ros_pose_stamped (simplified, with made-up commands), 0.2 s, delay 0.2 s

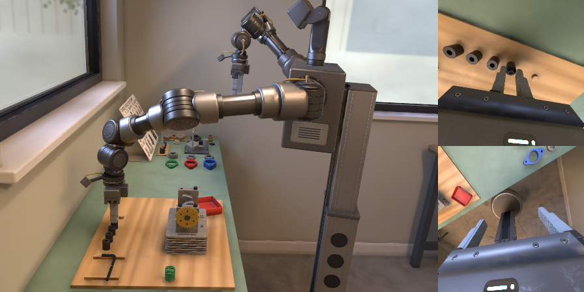R 352 -160 1272, 0 0 -100, 0 -100 0, 110. L 637 402 914, 0 0 -100, 37 -93 0, 21. Base. Camera 92 1431 1533, 19 -93 -30, -97 -22 6
right_pose: {position: {x: 0.3519, y: -0.1598, z: 1.2723}, orientation: {x: -1.000, y: 0.000, z: -0.001, w: 0.001}}
right_gripper: {position: 0.1100}
left_pose: {position: {x: 0.6367, y: 0.4019, z: 0.9140}, orientation: {x: -0.982, y: -0.187, z: -0.002, w: 0.000}}
left_gripper: {position: 0.0212}
base: {forward: 0.0000, left: 0.0000, turn_left: 0.000}

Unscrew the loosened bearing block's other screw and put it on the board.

right_pose: {position: {x: 0.3524, y: -0.1598, z: 1.2721}, orientation: {x: -1.000, y: 0.000, z: -0.001, w: 0.001}}
left_pose: {position: {x: 0.6338, y: 0.4011, z: 0.9268}, orientation: {x: -0.986, y: -0.168, z: -0.001, w: 0.000}}
left_gripper: {position: 0.0271}
base: {forward: -0.0001, left: 0.0000, turn_left: 0.000}
